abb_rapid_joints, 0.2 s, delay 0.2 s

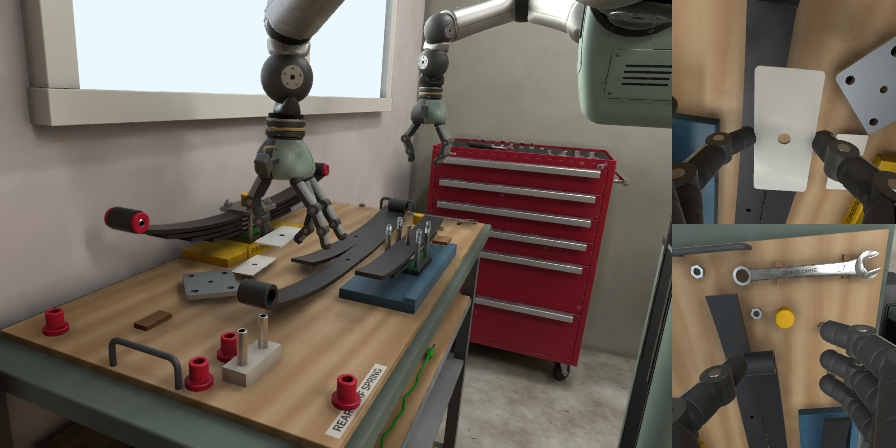R joints 120 54 -129 118 -70 8 -30, 457 -304 191, -1 -1 -100, -100 0 1, 54, tips 0 -37 145, 23 35 147, 0 35 147, -23 35 146. L joints 98 50 -113 99 -73 2 -37, 525 316 127, 0 1 -100, 100 9 0, 40, tips 0 30 145, 23 -82 143, 0 -28 146, -23 -91 139. Torso joints 806. Base. Camera 150 967 343, 39 -89 -26, -91 -41 5
T_ROB_R: MoveAbsJ [119.5,53.9,-128.8,118.2,-70.1,8.5,-29.8], vmax, fine, tool0;
T_ROB_R: g_MoveTo 54.1;
T_ROB_R: Set_thumb [0.0,-37.0,144.8];
T_ROB_R: Set_index [23.0,34.9,147.0];
T_ROB_R: Set_middle [0.0,34.8,146.5];
T_ROB_R: Set_ring [-23.0,34.5,146.5];
T_ROB_L: MoveAbsJ [98.0,50.4,-113.2,99.0,-72.8,1.6,-36.9], vmax, fine, tool0;
T_ROB_L: g_MoveTo 40.4;
T_ROB_L: Set_thumb [0.0,30.1,144.8];
T_ROB_L: Set_index [23.0,-81.9,142.6];
T_ROB_L: Set_middle [0.0,-28.1,146.3];
T_ROB_L: Set_ring [-23.0,-91.2,138.5];
Set_torso [806.1];
Set_base [0.0,0.0,0.0];

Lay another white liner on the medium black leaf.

T_ROB_R: g_MoveTo 54.2;
T_ROB_R: Set_thumb [0.0,-36.3,144.8];
T_ROB_R: Set_index [23.0,35.3,147.0];
T_ROB_R: Set_middle [0.0,35.4,146.6];
T_ROB_R: Set_ring [-23.0,35.5,146.5];
T_ROB_L: MoveAbsJ [100.5,46.1,-114.2,112.6,-72.1,0.3,-21.7], vmax, fine, tool0;
T_ROB_L: g_MoveTo 25.8;
T_ROB_L: Set_thumb [0.0,24.7,143.9];
T_ROB_L: Set_index [23.0,-82.0,142.5];
T_ROB_L: Set_middle [0.0,-19.9,144.7];
T_ROB_L: Set_ring [-23.0,-91.0,138.9];
Set_base [0.0,-0.1,0.0];
